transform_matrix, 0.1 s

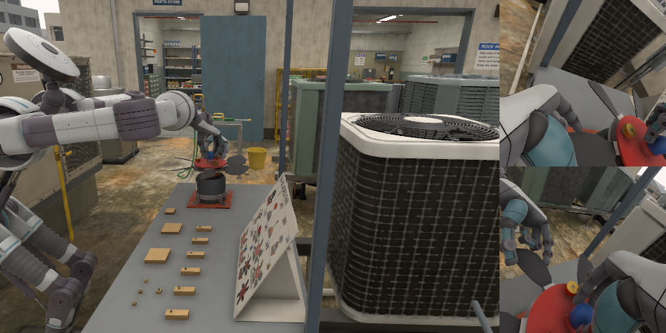R 724 140 230, 0 1 -100, 92 39 1, 25, tips 13 36 153, 35 81 155, 9 82 155. L 742 298 183, -30 -83 -47, -92 13 36, 48, tips 23 -11 153, 23 -103 154, 8 -56 79. Base. Camera 752 -1294 637, 10 94 -31, 99 -10 2
right matrix: -0.395 0.919 0.005 0.724 0.919 0.395 0.006 0.140 0.003 0.006 -1.000 0.230; gripper: 0.025; thumb: 0.013 0.036 0.153; index: 0.035 0.081 0.155; middle: 0.009 0.082 0.155
left matrix: 0.242 -0.923 -0.301 0.742 -0.541 0.129 -0.831 0.298 0.806 0.364 -0.468 0.183; gripper: 0.048; thumb: 0.023 -0.011 0.153; index: 0.023 -0.103 0.154; middle: 0.008 -0.056 0.079
base: 0.000 0.000 0.000

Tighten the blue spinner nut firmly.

right matrix: -0.394 0.919 0.005 0.724 0.919 0.394 0.003 0.139 0.001 0.006 -1.000 0.230; gripper: 0.026; thumb: 0.013 0.036 0.152; index: 0.035 0.081 0.154; middle: 0.009 0.083 0.155
left matrix: 0.239 -0.923 -0.302 0.741 -0.541 0.131 -0.831 0.298 0.806 0.362 -0.468 0.183; gripper: 0.049; thumb: 0.022 -0.010 0.153; index: 0.023 -0.104 0.154; middle: 0.009 -0.055 0.080
